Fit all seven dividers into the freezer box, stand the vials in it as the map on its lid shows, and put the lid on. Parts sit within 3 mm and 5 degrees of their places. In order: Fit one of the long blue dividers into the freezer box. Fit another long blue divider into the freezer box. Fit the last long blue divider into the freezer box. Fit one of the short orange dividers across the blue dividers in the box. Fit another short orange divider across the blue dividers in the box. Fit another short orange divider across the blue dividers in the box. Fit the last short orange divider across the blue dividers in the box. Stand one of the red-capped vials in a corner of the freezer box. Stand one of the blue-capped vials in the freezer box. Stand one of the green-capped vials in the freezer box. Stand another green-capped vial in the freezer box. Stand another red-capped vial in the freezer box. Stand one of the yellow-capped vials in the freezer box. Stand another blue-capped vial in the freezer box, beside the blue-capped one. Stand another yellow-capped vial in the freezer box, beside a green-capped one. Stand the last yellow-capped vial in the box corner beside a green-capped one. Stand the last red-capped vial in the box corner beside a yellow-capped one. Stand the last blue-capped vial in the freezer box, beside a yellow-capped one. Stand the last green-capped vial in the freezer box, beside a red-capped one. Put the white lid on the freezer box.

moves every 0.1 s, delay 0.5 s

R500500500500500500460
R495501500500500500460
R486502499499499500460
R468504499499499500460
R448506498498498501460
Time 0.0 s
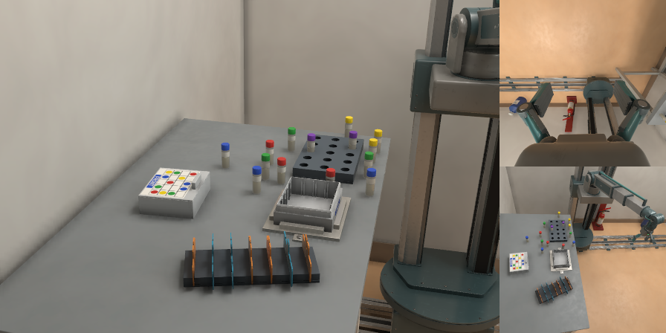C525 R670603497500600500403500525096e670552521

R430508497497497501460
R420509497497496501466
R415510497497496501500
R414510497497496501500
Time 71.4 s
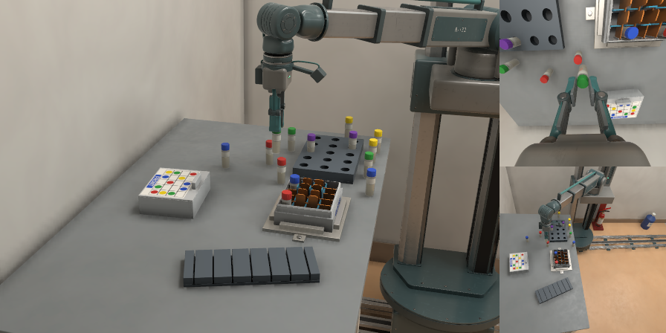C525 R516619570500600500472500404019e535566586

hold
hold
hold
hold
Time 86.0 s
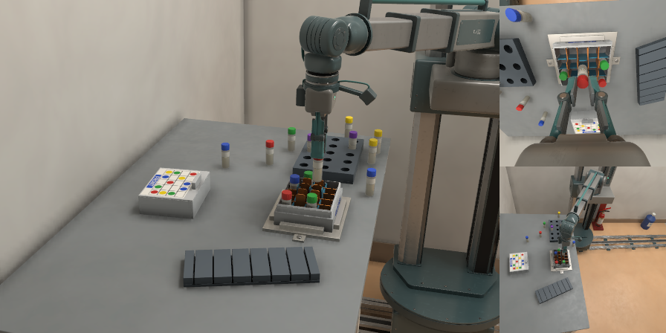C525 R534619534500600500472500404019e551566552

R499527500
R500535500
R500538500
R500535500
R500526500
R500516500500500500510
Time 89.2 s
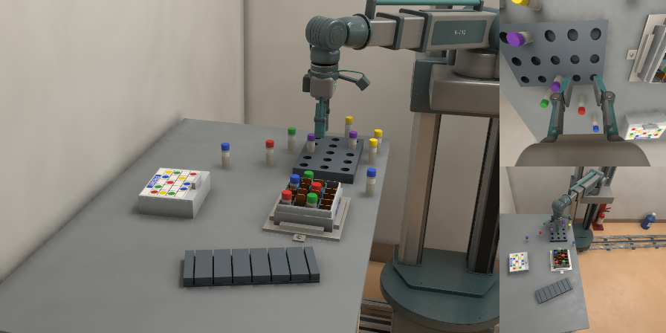C525 R543630594500600500473500404036e563576608

hold
hold
B500504500
B501516500
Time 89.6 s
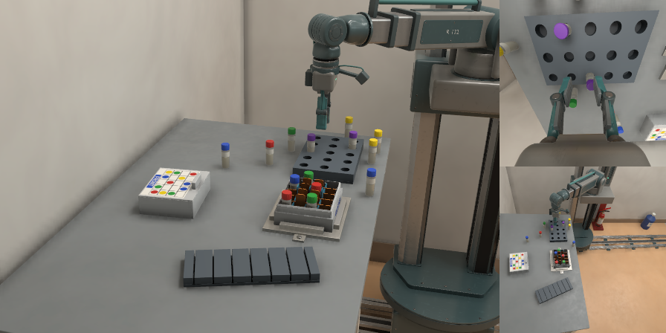C525 R546633611500600500473500404036e568578623

B501532500
R502499499 B501547500
B502555501
B502556501
B502550500
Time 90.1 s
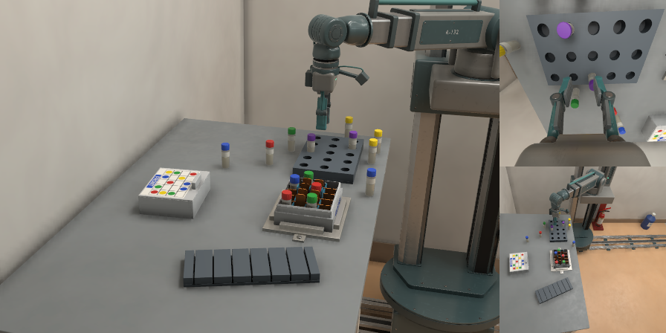C525 R546633612500600500473500404036e568578623

B501537500
B500520500
hold
hold
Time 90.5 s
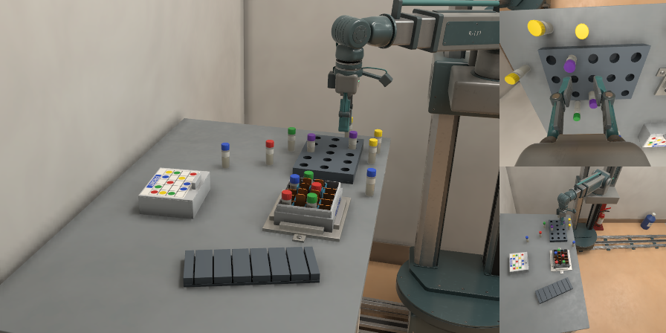C525 R562633607500600500473500404036e584578618

hold
hold
hold
hold
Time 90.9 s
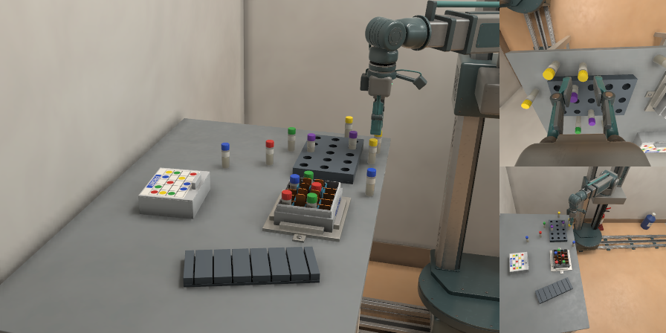C525 R579633602500600500473500404036e600578614

R499508500
R498514500
R498516500
R498513499
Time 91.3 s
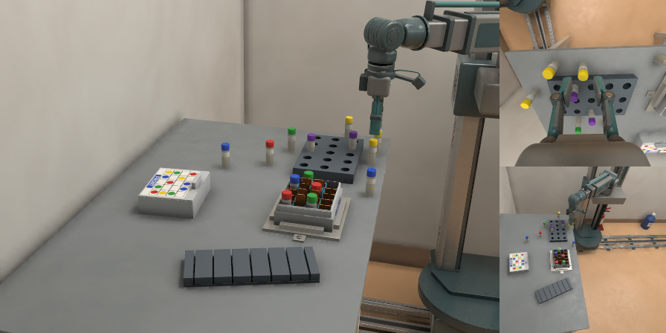C525 R578633602500600500473500404036e599578614

R499511500
R500510500
R500508500
hold
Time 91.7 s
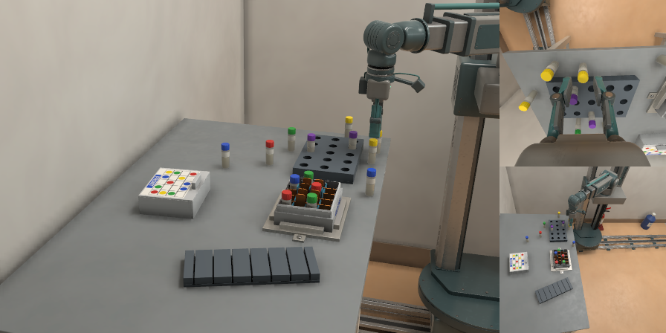C525 R577636602500600500473500404036e599580614

hold
R500500500500500500478
hold
hold
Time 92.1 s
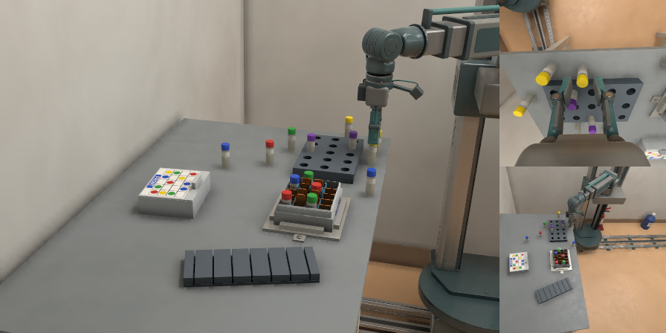C525 R577640602500600500473500404036e599583614

hold
hold
hold
hold
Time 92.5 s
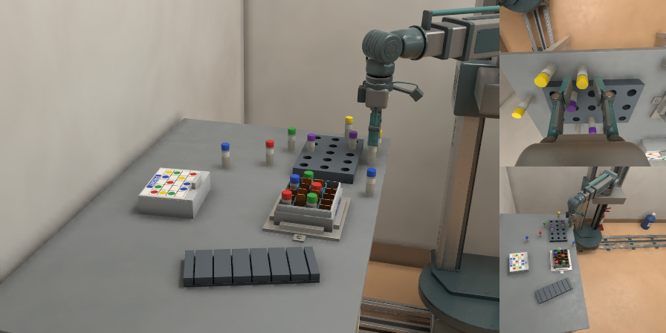C525 R577640602500600500473500404034e599584614

hold
R500492500
R500482500
R500465500
R499453499
R495453493
R489461484
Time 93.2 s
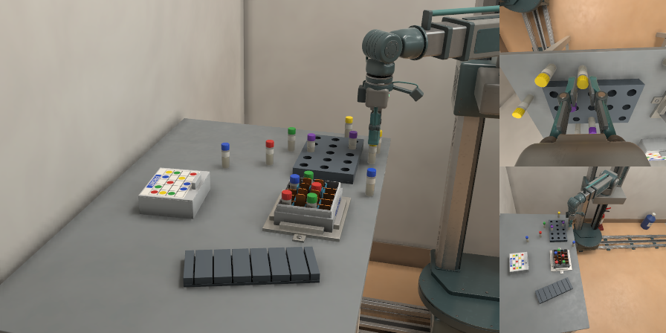C525 R577640602500600500473500404019e599584614

R476473467
R464483452
R455491440
R452496435
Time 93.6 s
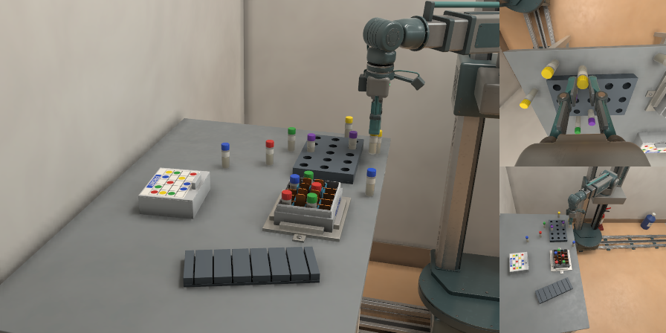C525 R577631602500600500473500404019e599577614

R451499433
R451500432
R450500432
R450500432
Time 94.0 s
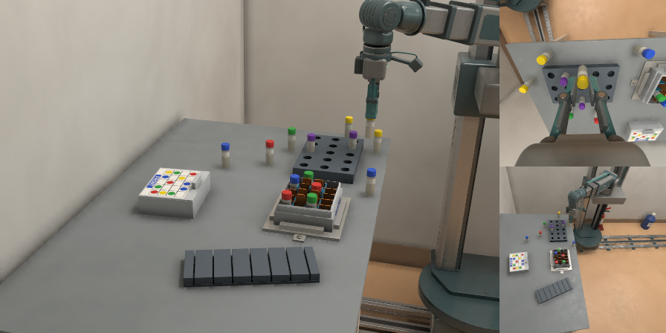C525 R571620594500600500473501404019e592567606

R451500433
R451500433
R453500435
R456500440
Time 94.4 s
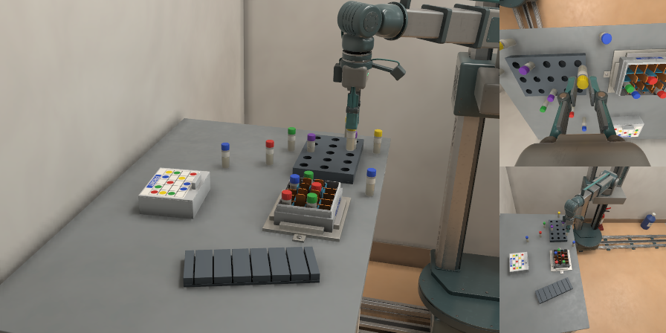C525 R556619572501600501473501404019e576566585

R465500453
R475500467
R487500482
R494500492
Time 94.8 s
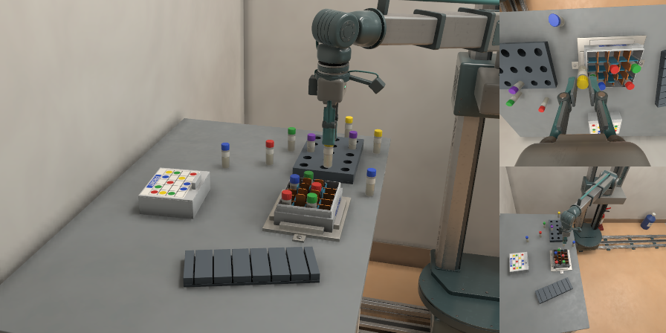C525 R540619549501600501473501404019e559566563

hold
hold
hold
R500505500
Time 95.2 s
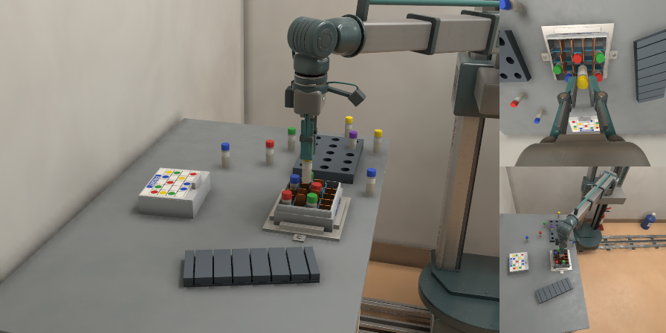C525 R528619531501600501473501404019e547565546

R499511500
R499522500
R499531500
R500537500
R500538500
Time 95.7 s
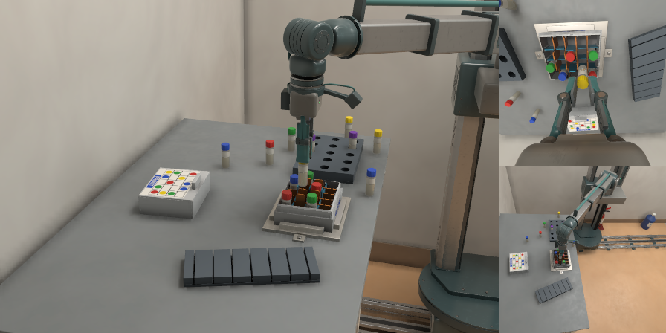C525 R526619529500600500473500404019e545565544

R500531500
R500522500500500500510
R500511500500500500508
hold
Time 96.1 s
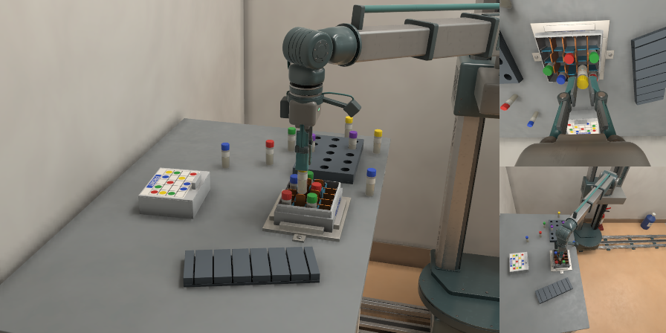C525 R526625529500600500473500404019e545570544

hold
hold
hold
hold
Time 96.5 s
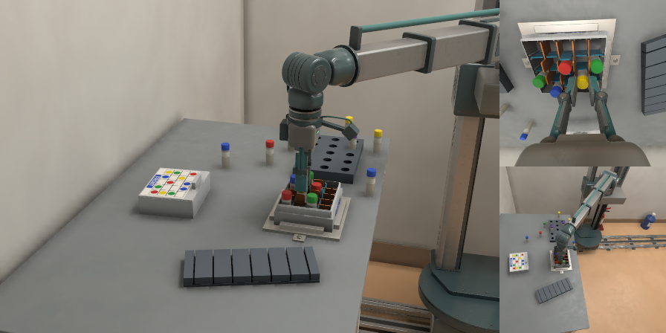C525 R526636529500600500473501404019e545580544

hold
R500493500
R501485500500500500509
R503480502500503500500
R507480505500508500500
R517485511500518500500
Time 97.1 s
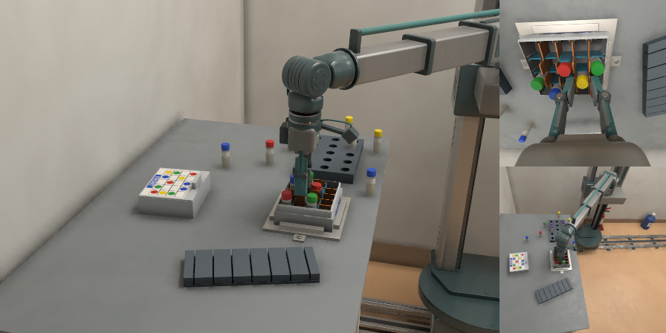C525 R526637529500600500473501404027e545581544

R527490518500529500500
R536494523500537500500
R539497525500541500500
R540498525500542500500
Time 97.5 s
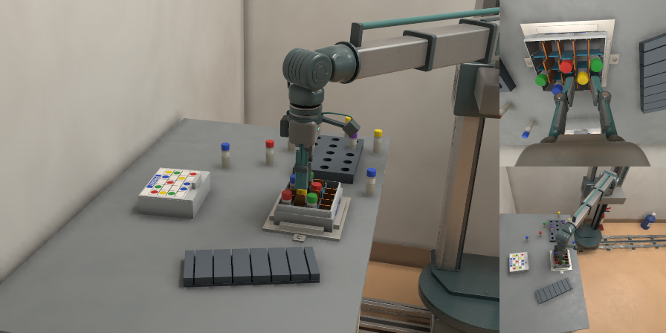C525 R526633529500600500471500404030e545578544

R539499525500542500500
R539500526500542500500
R539500526500542500500
R540501526500543500500
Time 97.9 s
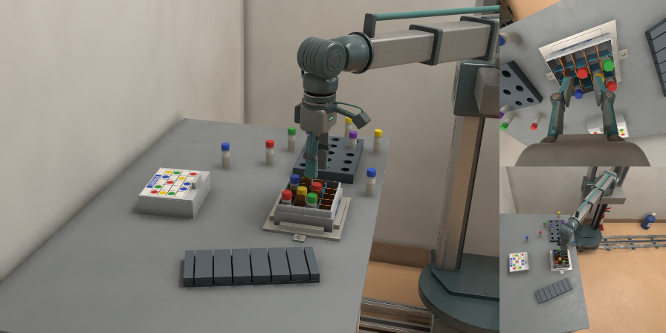C525 R535629535500600500442500418036e552574550

R540502526500543499500
R540505526500542499500
R538508524500540499500
R530511519500533500500
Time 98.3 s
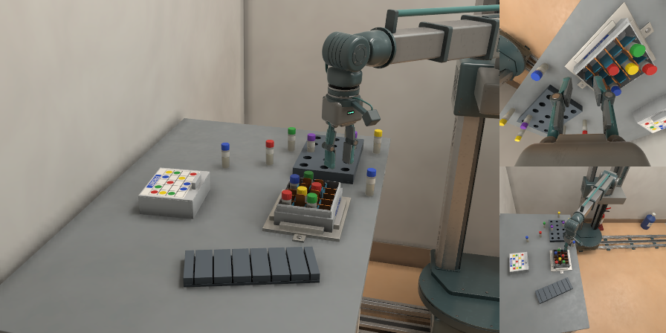C525 R548629544500600500411500454036e565574559

R521513513500523500500
R511510507500513500500
hold
hold
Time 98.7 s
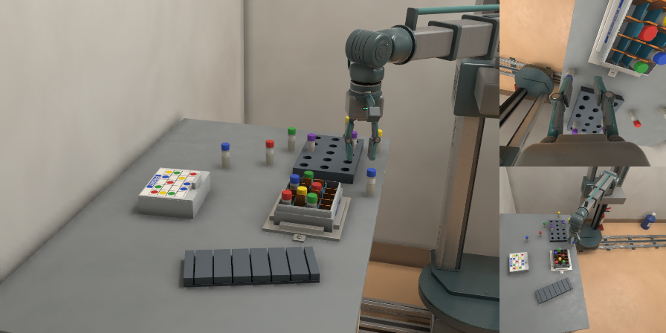C525 R561630553500600499400500501036e578575568

hold
hold
R500507501
R500512501
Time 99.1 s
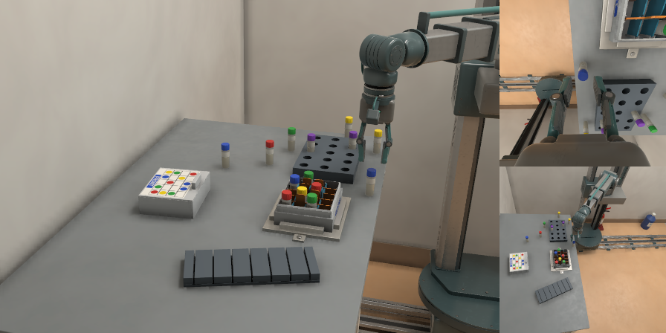C525 R567633558500600499404500527036e586578574

R500515501
R500512500
R500510500
R500510500
hold
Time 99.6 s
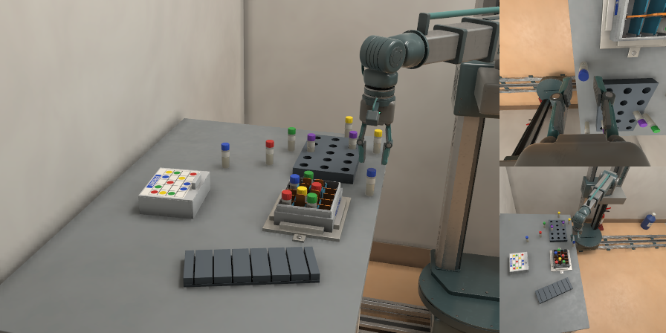C525 R568634558500600499404500528036e587579574

hold
hold
R500500500500500500478
hold
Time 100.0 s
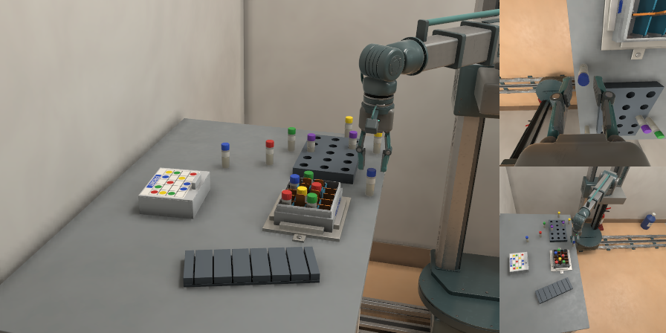C525 R568639558500600499404500528036e587582574

hold
hold
hold
hold
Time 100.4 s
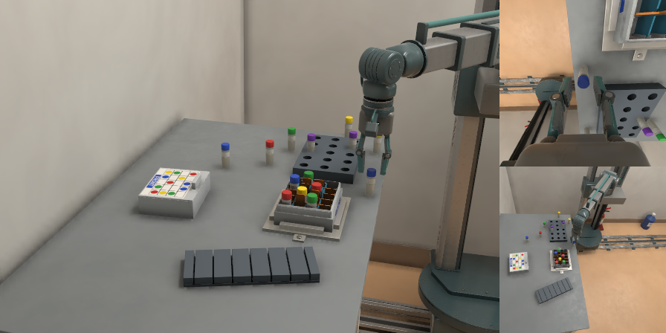C525 R568640558500600499404500528036e587584574

hold
hold
R500493500
R500483500
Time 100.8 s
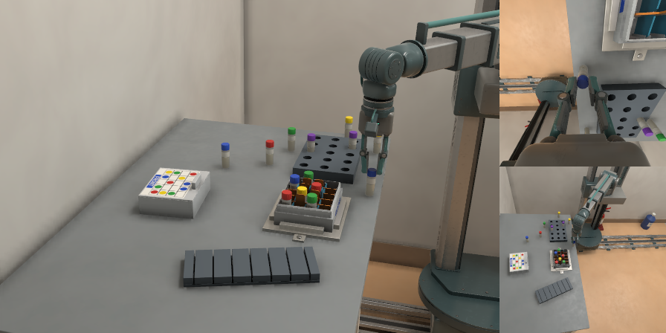C525 R568640558500600499404500528019e587584574

R499466500
R495452498
R482449493
R467455486
R449471478
R436484473
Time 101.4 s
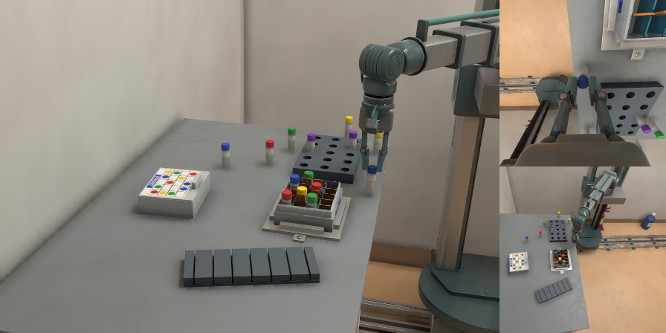C525 R568637558500600499404500528019e587582574

R429494470
R427499470
R430500471
R436501473
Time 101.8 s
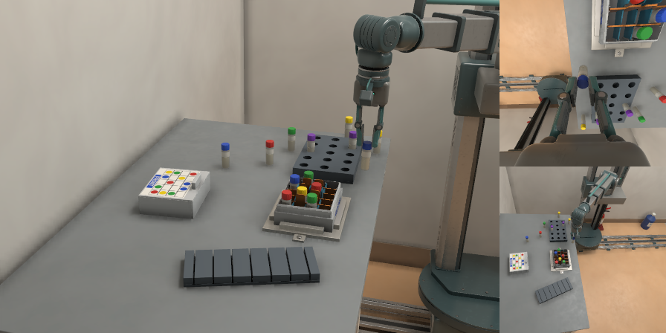C525 R561621555500600499404500528019e582569572

R449500479
R464500485
R481500492
hold
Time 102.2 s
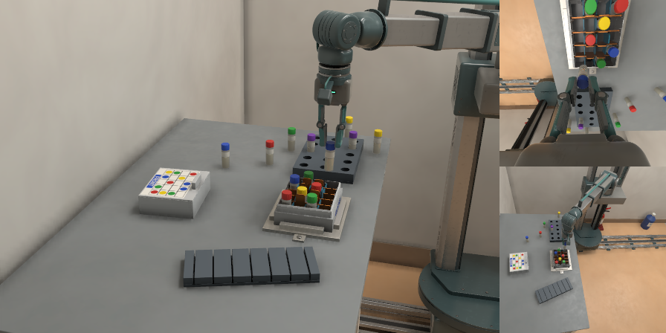C525 R539619545501600499404501528019e561565561

hold
R500500500
hold
hold
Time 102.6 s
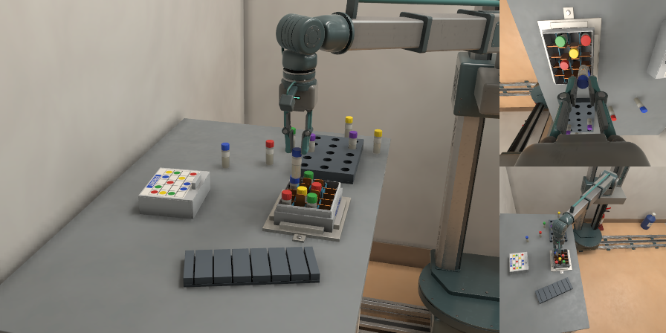C525 R522619537501600499404501528019e543565553

R501505500
R501511500
R501522500
R500531500
R500537500
R500538500
R500531500
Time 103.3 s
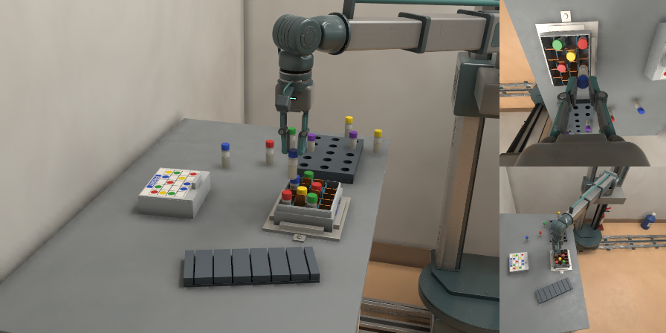C525 R521619537500600499404500528019e541565552

R500522500500500500510
R500511500500500500508
R500504500
hold
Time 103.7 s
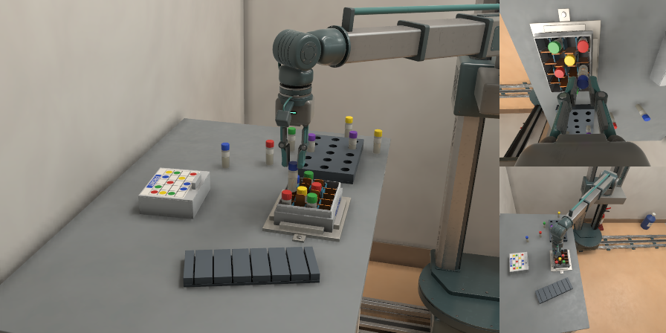C525 R522628537500600499404500528019e542573552

hold
hold
R500492500
R501484501500500500509
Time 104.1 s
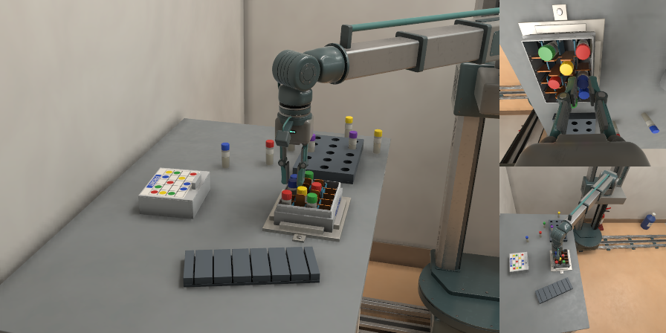C525 R522637537500600499404501528020e542581552

R504479505500502500500
R509480511500506500500
R521485526500515500500
R533491541500523500500
R545495555500531500500
